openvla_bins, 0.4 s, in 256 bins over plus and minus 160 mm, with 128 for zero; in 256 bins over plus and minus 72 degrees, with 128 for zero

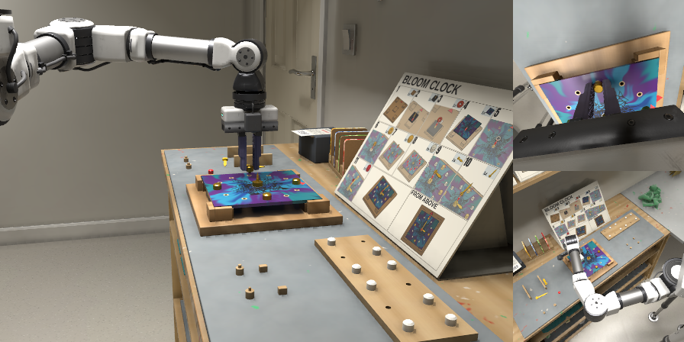R -14 -15 1102, 0 96 27, 98 -6 21, 15. Base. Camera 1182, 0 -96 -27

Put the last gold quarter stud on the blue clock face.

128 134 130 128 128 128 1 128 128 128
